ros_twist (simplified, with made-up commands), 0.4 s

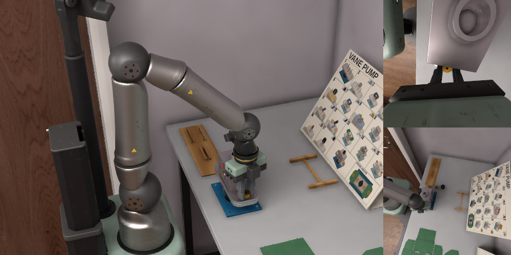R 335 -25 947, 0 -1 -100, 95 31 0, 22. Base. Camera -107 -1229 1993, 20 82 -54, 96 -27 -5

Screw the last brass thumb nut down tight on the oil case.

twist: {linear: {x: 0.000, y: 0.000, z: 0.000}, angular: {x: 0.00, y: -0.01, z: -2.09}}
gripper: {position: 0.000}
cmd_vel: {linear: {x: 0.000, y: 0.000}, angular: {z: 0.000}}
